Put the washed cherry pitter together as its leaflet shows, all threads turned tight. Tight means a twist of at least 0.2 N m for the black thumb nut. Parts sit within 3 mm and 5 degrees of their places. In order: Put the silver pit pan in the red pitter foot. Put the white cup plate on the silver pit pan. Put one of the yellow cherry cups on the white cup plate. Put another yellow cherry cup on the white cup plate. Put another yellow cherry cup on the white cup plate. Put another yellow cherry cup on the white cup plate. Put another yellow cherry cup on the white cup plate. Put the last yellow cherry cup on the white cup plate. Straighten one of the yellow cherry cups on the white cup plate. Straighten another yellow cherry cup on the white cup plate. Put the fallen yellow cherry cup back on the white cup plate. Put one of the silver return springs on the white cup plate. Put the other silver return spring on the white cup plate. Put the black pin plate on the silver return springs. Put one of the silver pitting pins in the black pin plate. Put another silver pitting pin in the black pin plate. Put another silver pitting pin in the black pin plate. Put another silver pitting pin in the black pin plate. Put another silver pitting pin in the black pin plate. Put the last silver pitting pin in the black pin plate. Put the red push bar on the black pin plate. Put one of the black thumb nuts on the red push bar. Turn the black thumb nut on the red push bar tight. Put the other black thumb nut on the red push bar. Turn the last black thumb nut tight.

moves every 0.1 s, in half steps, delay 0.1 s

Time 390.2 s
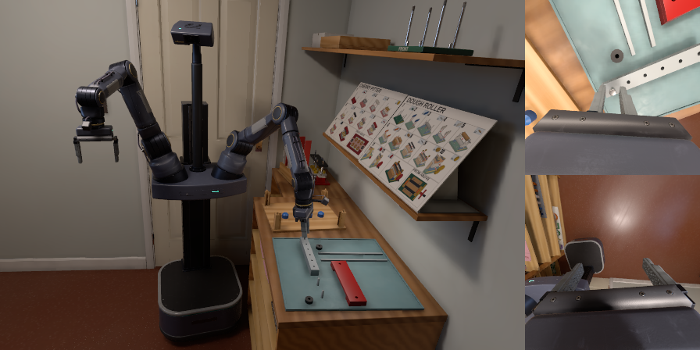C522 R361608530500600500404500470110e358537607 L560680541516599494461500408024e532568599

hold
hold
L499482503498500501495
L499458503
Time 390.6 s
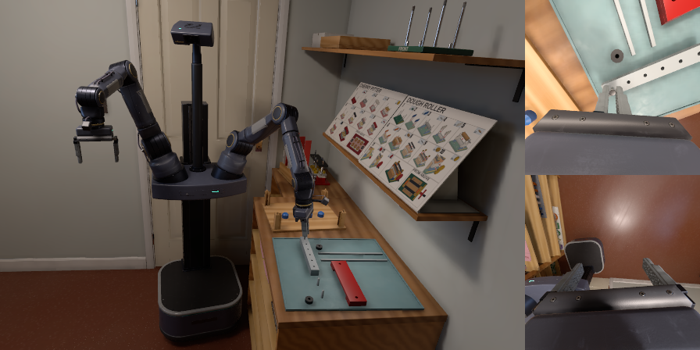C522 R361608530500600500404500470110e358537607 L560679541516599493461500408012e531567599

L499422504
L501394508
L502380527
L506388551
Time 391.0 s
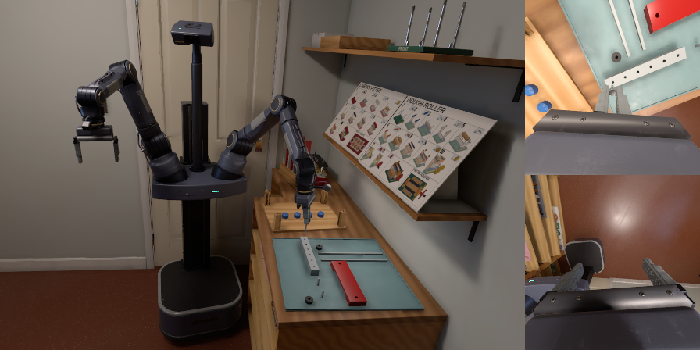C522 R361608530500600500404500470110e358537607 L560659544516598493461499408012e528557609

L509408579
L512424601
L513438618
L514446626
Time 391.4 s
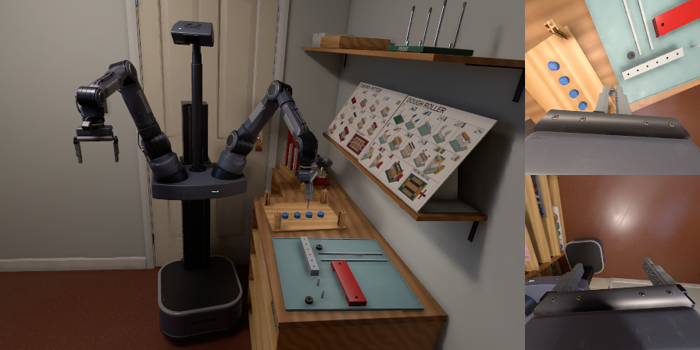C522 R361608530500600500404500470110e358537607 L563642563516598492461499408012e524545628

L515450630
L517450629
L516450625
L517450627
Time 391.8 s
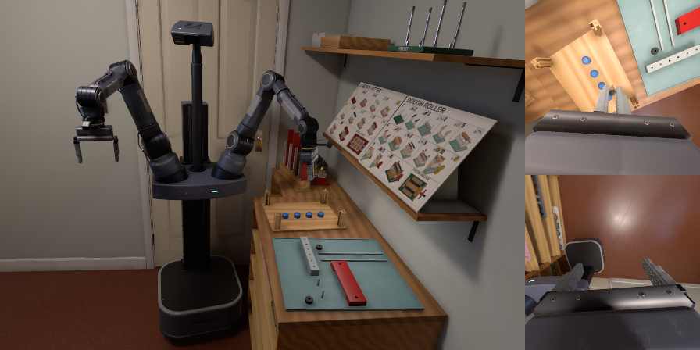C522 R361608530500600500404500470110e359537607 L566633586516598493461499408012e517539644

L514450626
L515448628
L515450628
L516450625502498499500
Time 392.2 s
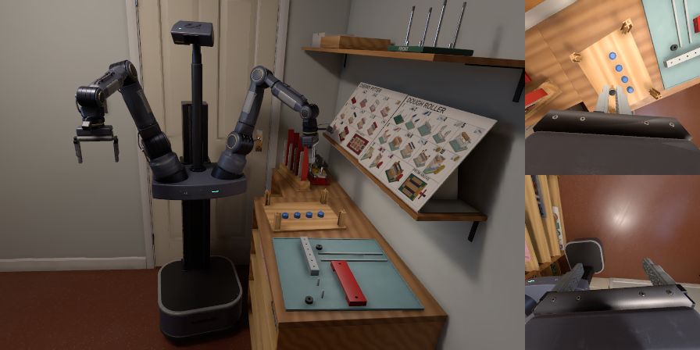C522 R361608530500600500404500470110e359537607 L569622613516598492461499408012e504536661

L517450627
L514450626
L515450628
L517450627
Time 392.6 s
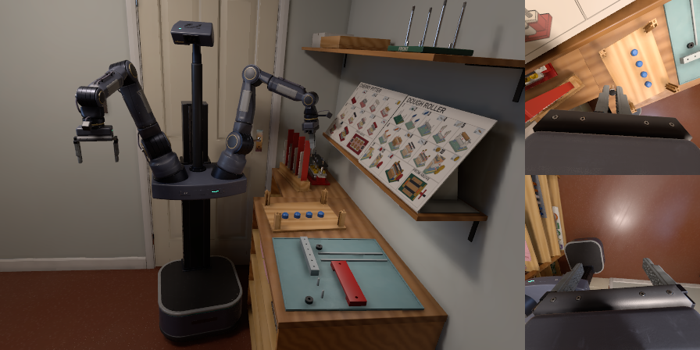C522 R361608530500600500404500470110e359537607 L573612639516598493461499408011e493535669

L519454627502500499504
L522456630
L527468628
L533480626
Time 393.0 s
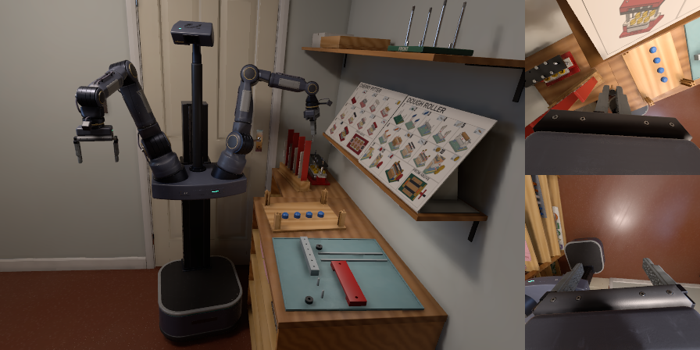C522 R361608530500600500404500470110e359537607 L577602666516598493461500408012e490536671

L539494620501500502500e576500437
L541504611e615510403
L542508602e644532394
L541510598503500497500e652558425
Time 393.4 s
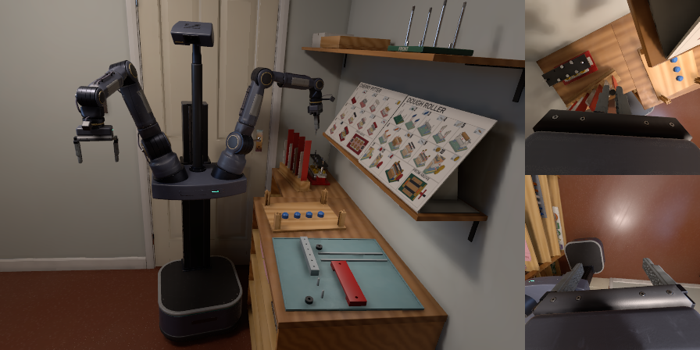C522 R361608530500600500404500470110e359537607 L585601690515599492461499408012e505536659

L540518596e636574478
L538526603
L539532611
L539540618
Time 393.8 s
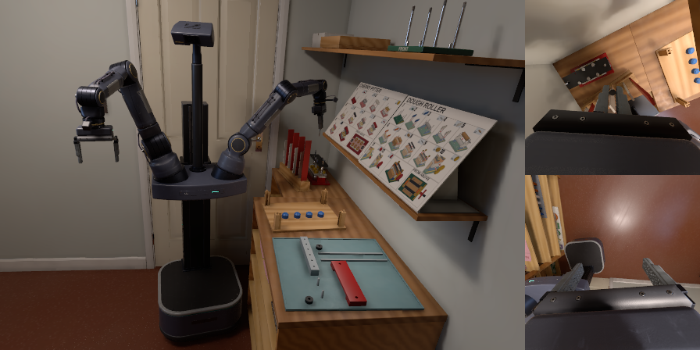C522 R361608530500600500404500470110e359537607 L594606710515599493461500408012e534550651

L539546620
L533554607
L527564594
L520562567
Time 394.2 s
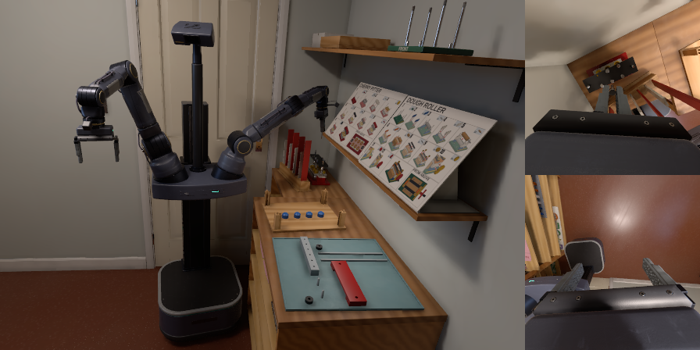C522 R361608530500600500404500470110e359537607 L603618736515599493461499408012e548574678

L516562547
L512562530
L507564521502500499500
L504566513
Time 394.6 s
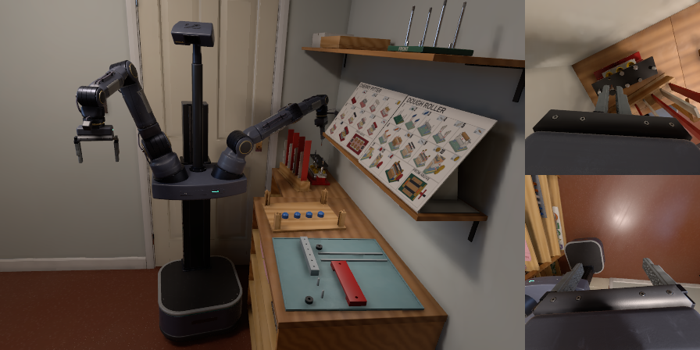C522 R361608530500600500404500470110e359537607 L605632744516599493461500408012e549583686

L503568508
L499560504
L498544501e513518489
L497526499
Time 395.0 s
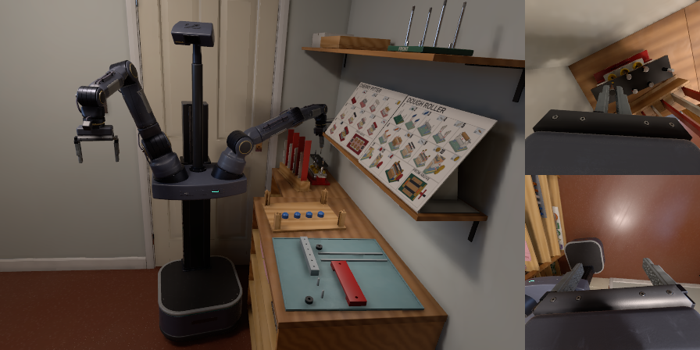C522 R361608530500600500404500470110e359537607 L606645745516599494461500408012e552588684

L499510498
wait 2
L498498501
hold
L497500499
